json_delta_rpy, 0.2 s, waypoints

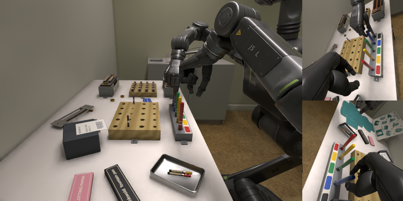R 411 -106 143, 0 0 -100, 32 95 0, 9, tips 16 30 125, 15 63 126, 7 43 71, -10 41 62, -21 39 57. L 388 133 223, 0 0 -100, -58 81 0, 6, tips 15 -32 124, 16 -62 125, 6 -44 74, -10 -40 66, -21 -39 59. Base. Camera 522 641 402, 1 -92 -39, -100 -1 1

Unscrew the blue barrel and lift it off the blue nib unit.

{"right": {"position": {"x": -0.4, "y": -0.4, "z": 0.0}, "rotation": {"roll": 0.0, "pitch": 0.1, "yaw": -18.5}, "thumb": {"thumb_x": 0.7, "thumb_y": 0.2, "thumb_z": 0.0}, "index": {"index_x": -0.2, "index_y": -0.6, "index_z": -0.1}, "middle": {"middle_x": 0.0, "middle_y": 0.2, "middle_z": 2.8}, "ring": {"ring_x": 0.0, "ring_y": 0.0, "ring_z": 2.0}, "little": {"little_x": 0.0, "little_y": 0.0, "little_z": 2.0}}, "left": {"position": {"x": -0.1, "y": -0.1, "z": 0.6}, "rotation": {"roll": -0.1, "pitch": -0.1, "yaw": 0.0}, "thumb": {"thumb_x": -0.1, "thumb_y": 0.2, "thumb_z": 0.0}, "index": {"index_x": -0.3, "index_y": -0.5, "index_z": 0.4}, "ring": {"ring_x": -0.1, "ring_y": -0.1, "ring_z": 0.0}, "little": {"little_x": 0.4, "little_y": 0.0, "little_z": 0.0}}, "base": {"forward": 0.0, "left": -0.1, "turn_left": 0.0}}
